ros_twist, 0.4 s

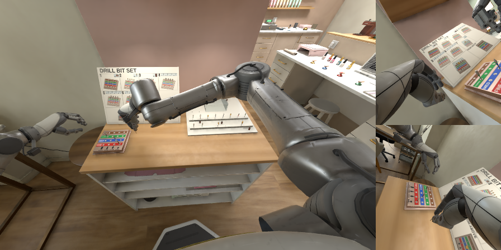R 570 124 108, 4 5 -100, 70 71 6, 0, tips 17 41 134, 18 58 136, 7 48 74, -11 45 66. L 669 382 76, 47 -33 -82, -67 47 -57, 15, tips 16 -35 134, 24 -66 136, 6 -66 135, -11 -67 131. Base. Head -14 45. Camera 134 -18 513, 68 -17 -71, -24 -97 0

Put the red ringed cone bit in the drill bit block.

right_twist: {linear: {x: 0.000, y: 0.230, z: -0.012}, angular: {x: -0.01, y: 0.01, z: -0.33}}
right_gripper: {position: 0.000}
right_thumb: {thumb_x: 0.000, thumb_y: 0.000, thumb_z: 0.000}
right_index: {index_x: 0.000, index_y: 0.000, index_z: 0.000}
right_middle: {middle_x: 0.000, middle_y: 0.000, middle_z: 0.000}
right_ring: {ring_x: 0.000, ring_y: 0.000, ring_z: 0.000}
left_twist: {linear: {x: 0.000, y: 0.000, z: 0.000}, angular: {x: 0.00, y: 0.00, z: 0.00}}
left_gripper: {position: 0.014}
left_thumb: {thumb_x: 0.000, thumb_y: 0.000, thumb_z: 0.000}
left_index: {index_x: 0.000, index_y: 0.000, index_z: 0.000}
left_middle: {middle_x: 0.000, middle_y: 0.000, middle_z: 0.000}
left_ring: {ring_x: 0.000, ring_y: 0.000, ring_z: 0.000}
cmd_vel: {linear: {x: 0.000, y: 0.000}, angular: {z: 0.000}}
head: {pan: 0.00, tilt: 0.00}
